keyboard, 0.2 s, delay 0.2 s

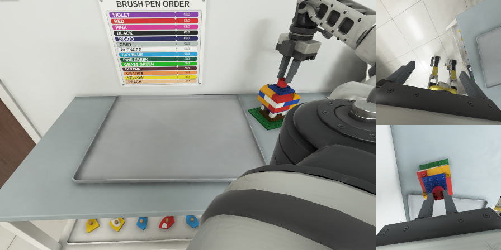R 320 272 562, -1 100 -1, 33 0 -94, 25. L -359 61 -6, 0 100 0, 60 0 80, 110. Base. Head -53 41. Camera 447, 0 65 76, 100 0 0

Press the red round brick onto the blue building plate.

R> x12
